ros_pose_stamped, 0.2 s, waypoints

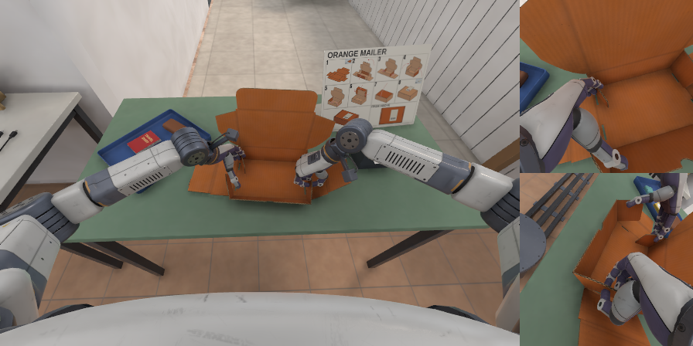R 474 -154 838, -4 -17 -98, 11 98 -17, 0, tips 18 35 105, 19 50 107, 6 44 69, -10 40 61, -21 40 55. L 525 64 850, -19 -46 -87, -98 1 21, 96, tips 15 25 116, 23 -119 116, 2 -118 118, -13 -119 114, -28 -115 93. Base. Head 0 55. Camera 120 -1 1404, 58 0 -81, 0 -100 0
right_pose: {position: {x: 0.4739, y: -0.1543, z: 0.8379}, orientation: {x: -0.058, y: -0.994, z: 0.086, w: 0.017}}
right_gripper: {position: 0.0000}
right_thumb: {thumb_x: 0.0179, thumb_y: 0.0352, thumb_z: 0.1054}
right_index: {index_x: 0.0194, index_y: 0.0504, index_z: 0.1067}
right_middle: {middle_x: 0.0064, middle_y: 0.0441, middle_z: 0.0687}
right_ring: {ring_x: -0.0098, ring_y: 0.0400, ring_z: 0.0606}
right_little: {little_x: -0.0209, little_y: 0.0397, little_z: 0.0547}
left_pose: {position: {x: 0.5253, y: 0.0639, z: 0.8498}, orientation: {x: 0.699, y: -0.668, z: 0.092, w: 0.240}}
left_gripper: {position: 0.0960}
left_thumb: {thumb_x: 0.0149, thumb_y: 0.0248, thumb_z: 0.1155}
left_index: {index_x: 0.0232, index_y: -0.1187, index_z: 0.1163}
left_middle: {middle_x: 0.0020, middle_y: -0.1180, middle_z: 0.1180}
left_ring: {ring_x: -0.0126, ring_y: -0.1193, ring_z: 0.1140}
left_little: {little_x: -0.0280, little_y: -0.1155, little_z: 0.0934}
base: {forward: 0.0000, left: 0.0000, turn_left: 0.000}
head: {pan: 0.003, tilt: 0.953}

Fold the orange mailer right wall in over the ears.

right_pose: {position: {x: 0.4949, y: -0.1499, z: 0.8230}, orientation: {x: -0.065, y: -0.991, z: 0.081, w: 0.079}}
right_gripper: {position: 0.0006}
right_thumb: {thumb_x: 0.0189, thumb_y: 0.0458, thumb_z: 0.1012}
right_index: {index_x: 0.0215, index_y: 0.0422, index_z: 0.1012}
right_middle: {middle_x: 0.0065, middle_y: 0.0433, middle_z: 0.0668}
right_ring: {ring_x: -0.0098, ring_y: 0.0400, ring_z: 0.0582}
right_little: {little_x: -0.0207, little_y: 0.0398, little_z: 0.0531}
left_pose: {position: {x: 0.5246, y: 0.0644, z: 0.8423}, orientation: {x: 0.699, y: -0.663, z: 0.087, w: 0.254}}
left_thumb: {thumb_x: 0.0151, thumb_y: 0.0250, thumb_z: 0.1159}
left_index: {index_x: 0.0030, index_y: -0.1071, index_z: 0.1182}
left_middle: {middle_x: 0.0222, middle_y: -0.1248, middle_z: 0.1141}
left_ring: {ring_x: -0.0126, ring_y: -0.1195, ring_z: 0.1139}
left_little: {little_x: -0.0279, little_y: -0.1155, little_z: 0.0934}
base: {forward: 0.0000, left: -0.0001, turn_left: 0.001}
